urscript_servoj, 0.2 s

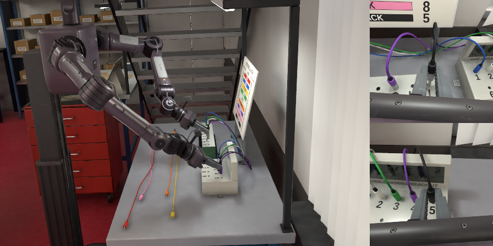R joints 61 55 -110 82 14 -19 90, 638 -290 965, 83 15 -54, 18 -98 -1, 12. L joints 81 18 -128 89 -5 -54 126, 609 14 1006, 83 -15 -53, -17 -99 0, 12. Torso joints 918. Base. Camera 549 -1727 1630, -2 95 -32, 100 1 -5
servoj([1.0733, 0.9558, -1.9185, 1.4378, 0.2481, -0.3320, 1.5621]) # right
rq_move(228) # right
servoj([1.4206, 0.3152, -2.2402, 1.5597, -0.0878, -0.9423, 2.2044]) # left
rq_move(227) # left
set_torso([0.918])
set_base([0.000, 0.000, 0.0000])

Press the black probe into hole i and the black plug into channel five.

servoj([1.0644, 0.9398, -1.9160, 1.4116, 0.2500, -0.3241, 1.5638]) # right
rq_move(255) # right
servoj([1.4105, 0.3046, -2.2441, 1.5322, -0.0782, -0.9253, 2.1965]) # left
rq_move(255) # left
set_base([0.000, 0.000, 0.0003])
